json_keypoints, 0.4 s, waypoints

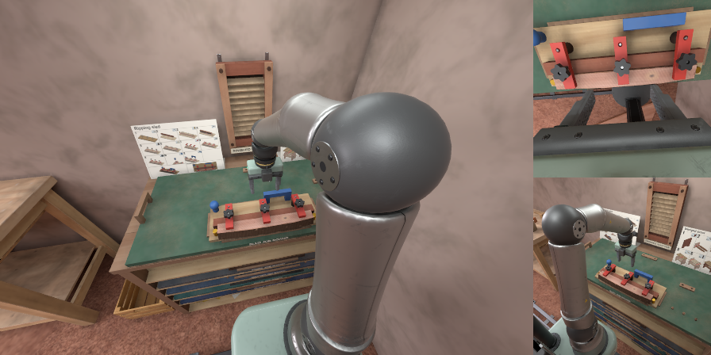R 447 58 245, 0 0 -100, -1 -100 0, 80. Base. Camera 14 135 718, 71 -14 -69, -19 -98 0
{"arm": {"points": [446.9, 57.6, 365.5, 447.5, 108.3, 245.7, 446.9, 8.0, 245.3]}, "base": [0.0, 0.0, 0.000]}

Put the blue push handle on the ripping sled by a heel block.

{"done": true}
